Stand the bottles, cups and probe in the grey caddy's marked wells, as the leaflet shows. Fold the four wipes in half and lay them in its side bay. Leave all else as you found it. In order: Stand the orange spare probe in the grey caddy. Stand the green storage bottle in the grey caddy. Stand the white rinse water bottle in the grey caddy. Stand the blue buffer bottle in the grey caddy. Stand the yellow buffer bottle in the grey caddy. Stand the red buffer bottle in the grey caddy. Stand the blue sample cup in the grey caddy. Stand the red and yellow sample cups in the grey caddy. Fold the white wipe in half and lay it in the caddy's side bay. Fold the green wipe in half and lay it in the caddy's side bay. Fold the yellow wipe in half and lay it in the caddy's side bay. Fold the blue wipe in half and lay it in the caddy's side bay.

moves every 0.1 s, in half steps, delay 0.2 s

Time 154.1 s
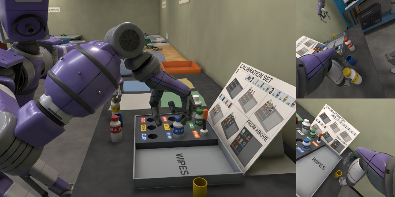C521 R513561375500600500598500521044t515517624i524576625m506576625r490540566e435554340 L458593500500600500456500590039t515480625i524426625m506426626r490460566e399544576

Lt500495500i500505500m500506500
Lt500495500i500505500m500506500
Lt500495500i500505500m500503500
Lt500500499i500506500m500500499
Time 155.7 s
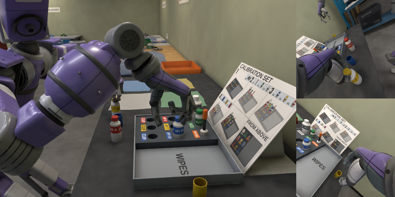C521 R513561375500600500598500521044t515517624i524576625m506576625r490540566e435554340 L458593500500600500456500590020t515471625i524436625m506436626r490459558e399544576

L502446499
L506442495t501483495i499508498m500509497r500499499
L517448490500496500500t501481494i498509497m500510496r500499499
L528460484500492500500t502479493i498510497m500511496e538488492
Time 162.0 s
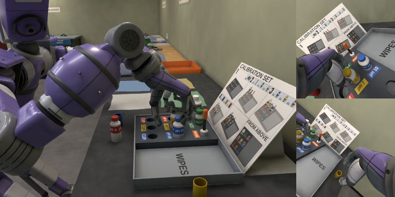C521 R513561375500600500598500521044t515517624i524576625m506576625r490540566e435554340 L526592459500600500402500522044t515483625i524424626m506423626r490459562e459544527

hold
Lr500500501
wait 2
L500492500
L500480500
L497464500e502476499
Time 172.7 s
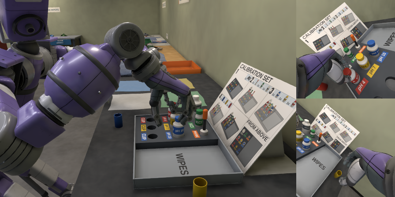C521 R513561375500600500598500521044t515517624i524576625m506576625r490540566e435554340 L525592477500600499405501531023t515472625i524434626m506435625r490457556e452545542

Lt500509500i500492500m500492500r500502504
Lr500503506
Lm500494500r500502507
Lr500501506
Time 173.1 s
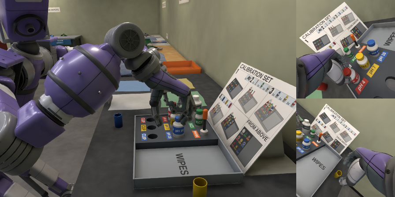C521 R513561375500600500598500521044t515517624i524576625m506576625r490540566e435554340 L525593477500600499405500531034t515477625i524428626m506429625r490458558e452545542

Lr500500504
Lr500500503
hold
hold
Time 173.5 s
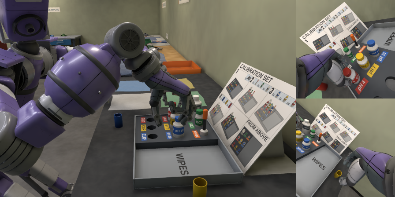C521 R513561375500600500598500521044t515517624i524576625m506576625r490540566e435554340 L525593477500600499405500531042t515482625i524425626m506425625r490460565e452545542

L500492500t500505500i499495500m500495500
L498482501t500506500i499494500m500494500
L498468501
L496458501
L483460500500504500500
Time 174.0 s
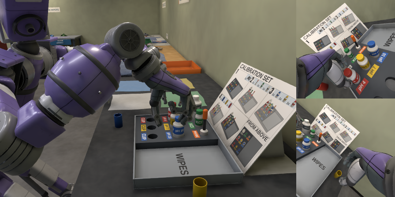C521 R513561375500600500598500521044t515517624i524576625m506576625r490540566e435554340 L525590477500600499405500531051t515486625i523420626m506420625r490459566e452545542

L467470499500512500500
L448484504500518500500
L432494503500524500500
L418500503500528500500e461498548
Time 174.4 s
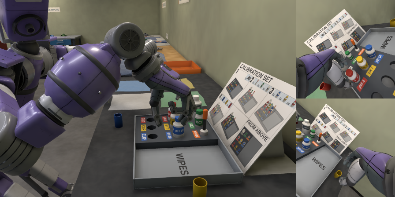C521 R513561375500600500598500521044t515517624i524576625m506576625r490540566e435554340 L521583477500600499407501536053t514487625i523419626m506419625r490459566e450542544

L410500502500532500500e457496549
L402500502501534502500e458498544
L401502501501534502500e456502542
L404504501501532502500e457504539
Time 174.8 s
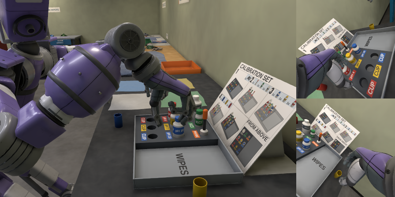C521 R513561375500600500598500521044t515517624i524576625m506576625r490540566e435554340 L506583478501600499414501551053t514487624i523419626m506419625r490459566e443542553

L401502501500534500500e452502540
L401500501501534502500e455498536
L404500501501534502500
L414502501500530503500
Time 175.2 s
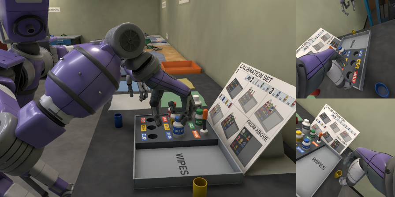C521 R513561375500600500598500521044t515517624i524576625m506576625r490540566e435554340 L484583478502600499430502572053t514487624i523419626m506419625r490459566e434542562

L430504502500526503500
L448510501501520502500
L466520501501512502500
L482530499
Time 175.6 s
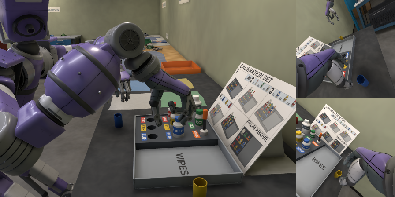C521 R513561375500600500598500521044t515517624i524576625m506576625r490540566e435554340 L467583478501600500446501584053t514487624i523419626m506419625r490459566e425542567

L493534500498502501500
L498536501
L500536500
L500536500
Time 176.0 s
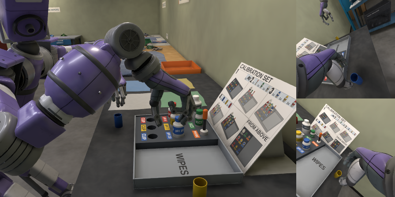C521 R513561375500600500598500521044t515517624i524576625m506576625r490540566e435554340 L464589478500600500449501586053t514487625i523419626m506419625r490459566e423544568

L500536500
L500538500
L500538500
L500536500e500506500
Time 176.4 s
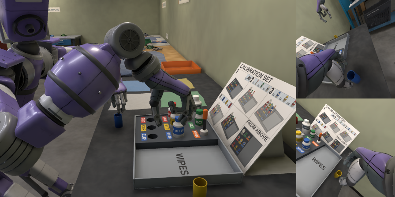C521 R513561375500600500598500521044t515517624i524576625m506576625r490540566e435554340 L464597478500600500449501586053t514487625i523419626m506419625r490459566e423548568

L500534500
L500528500
L500520500
L500510500
